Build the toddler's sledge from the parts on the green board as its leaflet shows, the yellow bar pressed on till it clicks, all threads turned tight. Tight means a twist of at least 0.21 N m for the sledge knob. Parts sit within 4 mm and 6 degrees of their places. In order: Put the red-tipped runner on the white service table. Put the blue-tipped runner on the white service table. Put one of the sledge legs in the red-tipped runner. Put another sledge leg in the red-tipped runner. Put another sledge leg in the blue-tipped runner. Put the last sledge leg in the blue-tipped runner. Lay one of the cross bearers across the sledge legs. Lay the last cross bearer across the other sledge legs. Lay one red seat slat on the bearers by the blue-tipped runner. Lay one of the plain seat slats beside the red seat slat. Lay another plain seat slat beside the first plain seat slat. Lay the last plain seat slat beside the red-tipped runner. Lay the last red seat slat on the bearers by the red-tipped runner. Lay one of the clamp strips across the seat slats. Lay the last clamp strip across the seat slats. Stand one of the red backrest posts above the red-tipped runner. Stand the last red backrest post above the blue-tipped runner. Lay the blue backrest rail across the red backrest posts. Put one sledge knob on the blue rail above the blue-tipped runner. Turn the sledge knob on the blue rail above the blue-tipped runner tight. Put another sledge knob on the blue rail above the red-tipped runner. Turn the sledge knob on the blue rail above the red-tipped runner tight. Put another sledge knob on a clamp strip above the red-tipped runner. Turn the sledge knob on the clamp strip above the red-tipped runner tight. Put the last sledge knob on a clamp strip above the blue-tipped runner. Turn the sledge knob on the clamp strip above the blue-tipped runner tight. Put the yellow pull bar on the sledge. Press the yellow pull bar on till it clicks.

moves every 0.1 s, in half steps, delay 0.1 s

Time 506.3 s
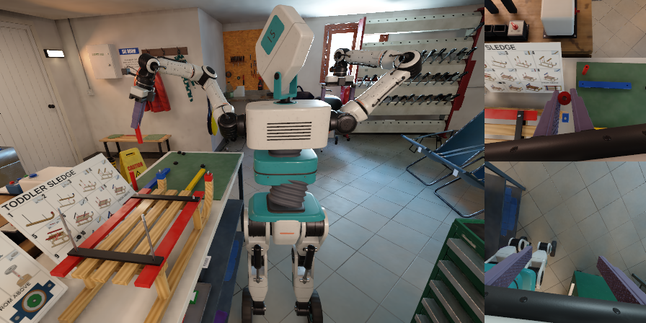C523 R623561549500600500600500495128e661506486 L383552479458591497491499600020e453510540

L503470437497476500500
L500484467500486500500
hold
L500500500
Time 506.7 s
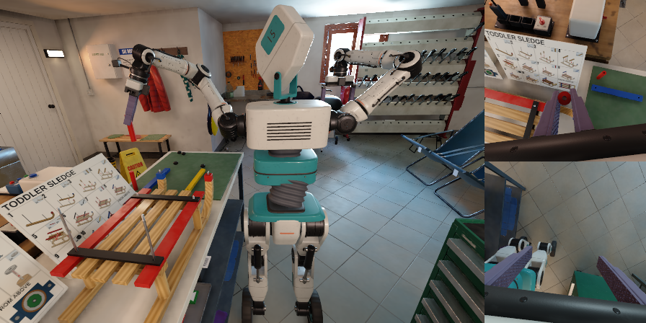C523 R623561549500600500600500495128e661506486 L384548470459591492479499598020e450509537

hold
B500500501
B500500507
B500500518
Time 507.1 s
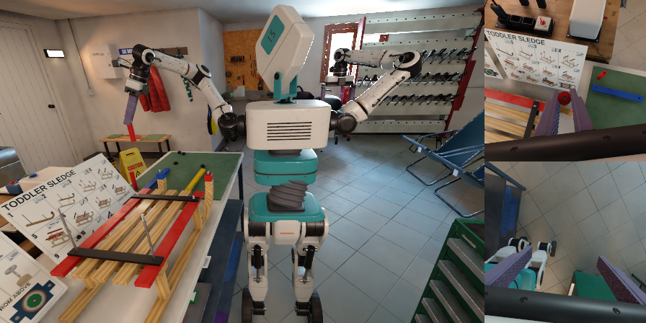C523 R622561549500600500600500495128e661506486 L384548469459591492479500598020e450509536

B500500530
R497500500 L500500497 B500500541
B500500552
R499500501 B500500560
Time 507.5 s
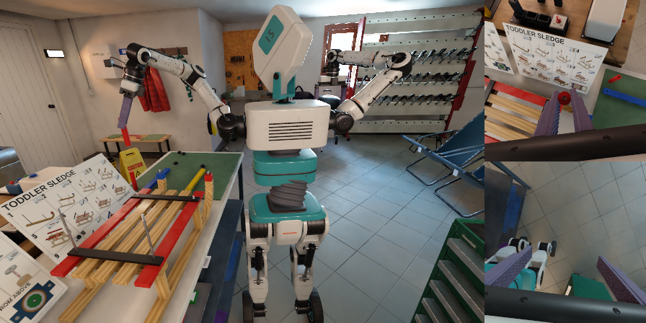C523 R614561557500600500600500506128e660506496 L385548452460591487469500595020e444509528

B500500567
B500500572
L500500497497498500500 B500500574
B500500574
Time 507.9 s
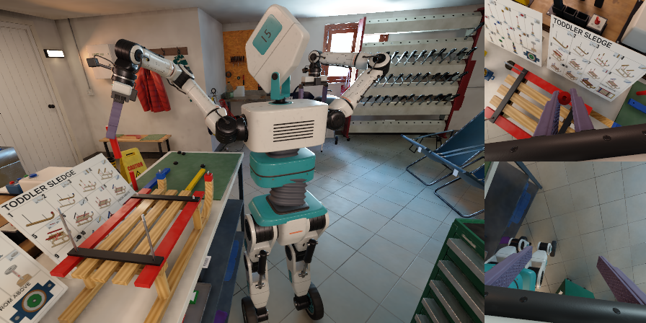C523 R594561570500600500596500527128e652506519 L393548419464591479449500586020e435508506

B500500572
B500500568
L500500500500500500500 B500500562
B500500555
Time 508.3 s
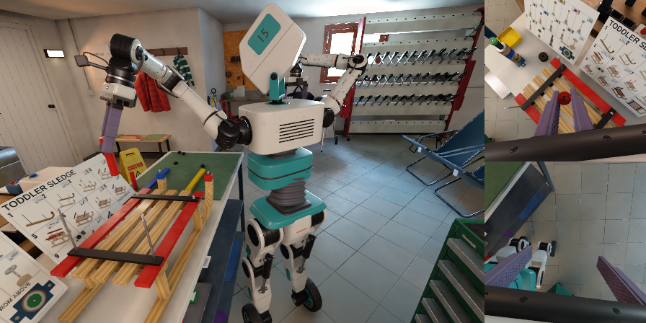C523 R572561579500600500588500547128e639506543 L408548387470591471431500573020e430509482

L499500503 B500500545
B500500534
R502500499 B500500522
B500500510
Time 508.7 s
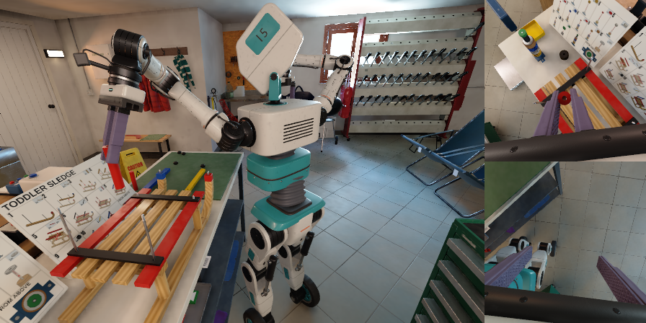C523 R558561582500600500581500558128e628506556 L420548371474591467423500563020e430509465

L499500502
R502500501
hold
R500500500
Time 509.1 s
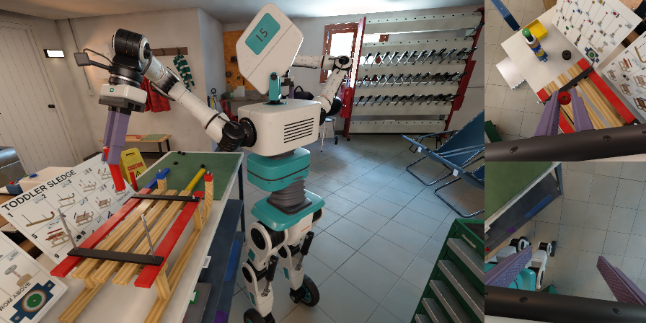C523 R557561582500600500581500559128e627506557 L421548370474591467422500563020e430509464

hold
hold
L522504482
L544508462
L558514451
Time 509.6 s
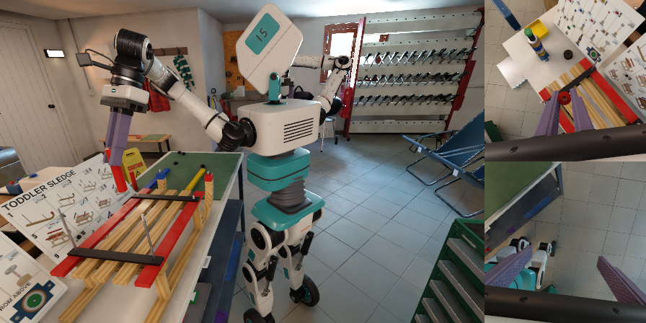C523 R557561582500600500581500559128e627506557 L424549368474591467422500563020e430509462

L560516450
L547514464
L529510476
L519510485500502498500
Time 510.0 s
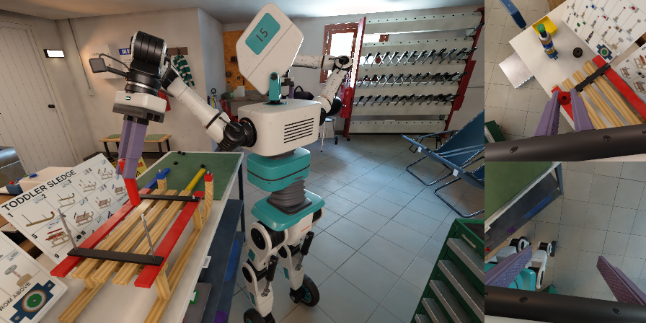C523 R557561582500600500581500559128e627506557 L435552358473591467422500563020e433504452

L515510486
L514512488
L511514493
L503510497
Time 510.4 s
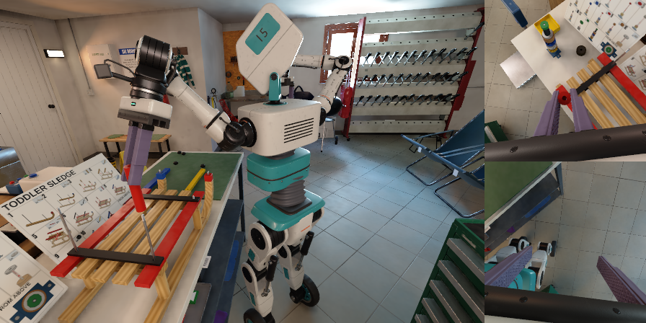C523 R557561582500600500581500559128e627506557 L439555355474591468423500564020e434503449

hold
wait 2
L502500500
L500502498
L500504498
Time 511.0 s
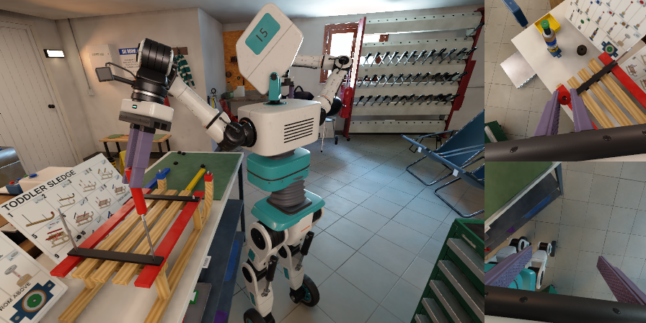C523 R557561582500600500581500559128e627506557 L439556355474591468423500564020e434503448

L500508498
L500510500
L500510500
L500508500
